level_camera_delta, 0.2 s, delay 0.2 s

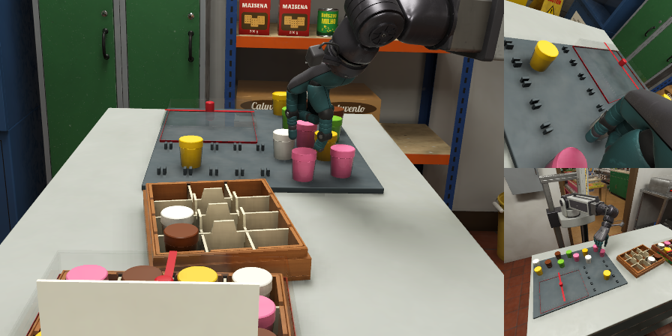R 94 278 956, 0 100 0, -55 0 84, 30, tips 15 14 122, 15 81 123, 7 36 86, -9 31 78, -18 32 70. Base. Camera 1240, 1 33 94, 100 -3 0

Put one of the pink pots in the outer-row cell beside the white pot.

R499521501500500500484t500511500i500490500m500500500r500500500l500500500
